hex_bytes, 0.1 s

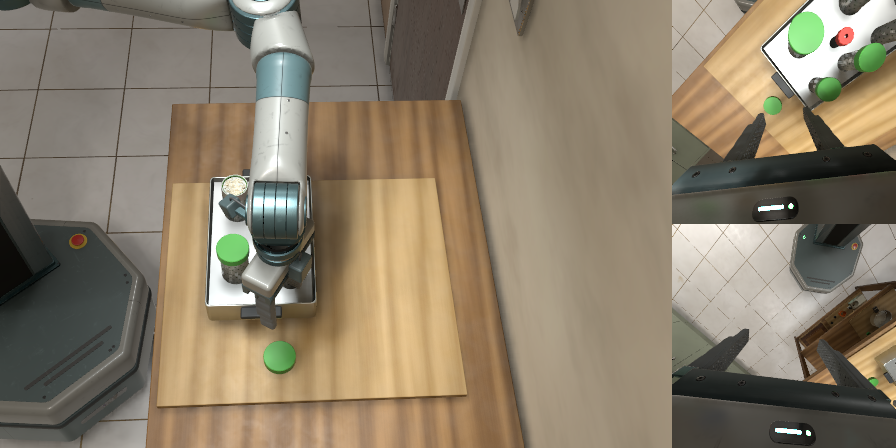R -618 931 356, 0 100 0, 73 0 68, 128. L -42 1090 543, 1 100 0, 47 0 88, 71. Base. Camera 1252, 3 85 53, 100 -4 0

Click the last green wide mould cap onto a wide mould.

8008008008008008000007DA7AD91C7F97F68726AE800800800
